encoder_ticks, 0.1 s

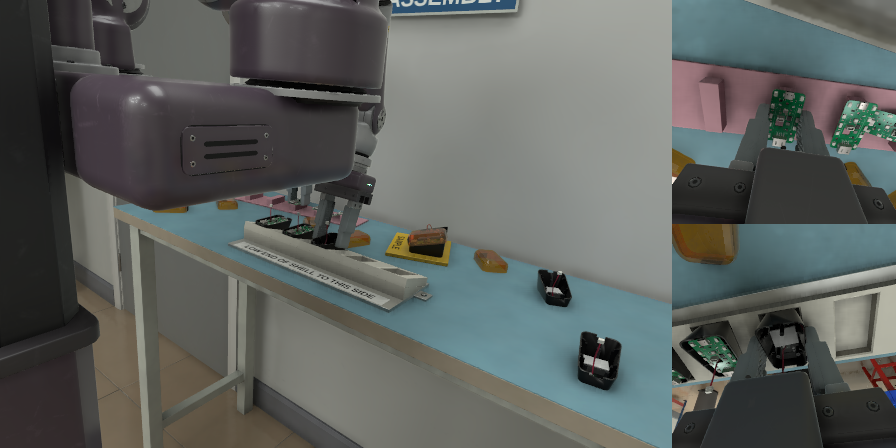R joints -27 49 28 84 14 34 15, 357 -4 47, -28 1 -96, -1 -100 -1, 42. L joints 9 66 20 54 0 39 -3, 564 267 30, 1 0 -100, 11 -99 0, 30. Torso joints 780. Base. Camera -234 -454 302, 76 57 -30, 62 -78 8
1740,2608,2366,3008,2209,2431,2214,42,2148,2802,2279,2661,2049,2490,2018,30,780,0,0,2048

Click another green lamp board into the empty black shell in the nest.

1740,2609,2367,3008,2208,2429,2214,34,2148,2796,2281,2665,2049,2490,2018,24,780,0,0,2048
